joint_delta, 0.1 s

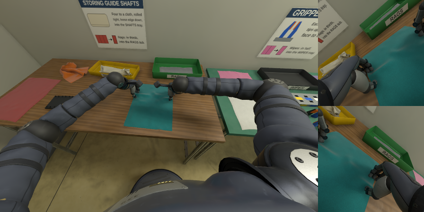R joints 73 51 -87 114 38 -77 89, 548 -205 865, 4 6 -100, 95 -30 2, 31, tips 15 26 123, 21 70 125, 4 73 124, -13 71 122, -28 73 109. L joints 65 20 -71 83 47 -63 38, 627 -2 865, -1 -7 -100, -91 42 -2, 31, tips 15 -26 123, 21 -71 125, 4 -73 125, -13 -71 122, -27 -73 110. Torso joints 653. Base. Head -15 52. Camera 122 -19 1358, 59 -16 -79, -26 -97 0

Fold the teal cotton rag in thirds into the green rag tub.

R496501498510488492513483t501513497i500493499m500495500r500497500l500497500 L496506500510497500504482t501488498i500508499m500506499r500503500l500503500 B500500500 E500499
